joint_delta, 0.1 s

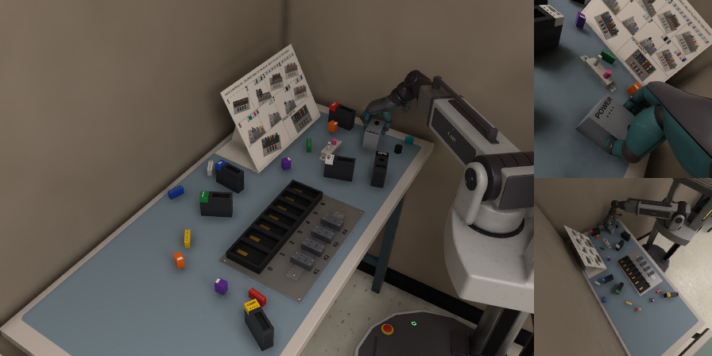R joints 68 83 85 35 -68 -72, 371 -516 66, 0 0 -100, 100 -10 0, 46, tips 18 15 122, 20 76 123, 4 75 123, -13 75 120, -28 74 108. Torso joints 698. Base. Camera 386 1069 1142, 17 -74 -65, -97 -24 1

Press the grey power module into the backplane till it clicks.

R500510498499492506485t501542483i500476495m500486496r500495499l501500500
